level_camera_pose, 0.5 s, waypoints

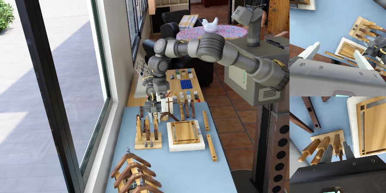R -18 856 1481, 1 100 0, 100 -1 -5, 34. L 21 637 1258, 0 100 0, -16 0 99, 110. Base. Camera 978, -4 42 91, 100 10 0
R496714620501600500600499495034 L505659565500600500484500599110 B500500500

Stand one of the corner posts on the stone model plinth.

R496717620500600500600500495034
